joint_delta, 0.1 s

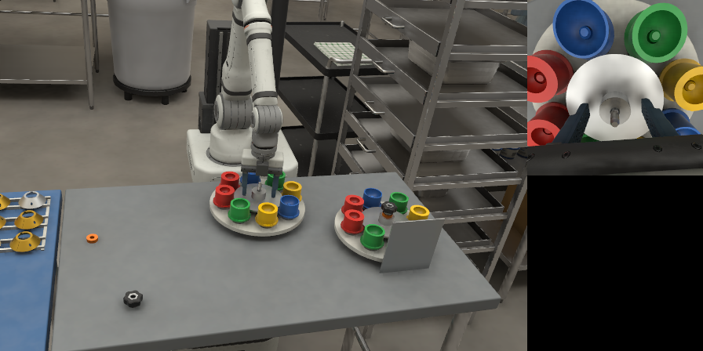R joints -3 5 135 0 40 15, 396 20 71, 0 0 -100, 21 98 0, 70. Torso joints 470. Base. Camera 1642 -316 912, -82 23 -52, 21 97 10

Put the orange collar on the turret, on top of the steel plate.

R500484491500526500500 B500500500
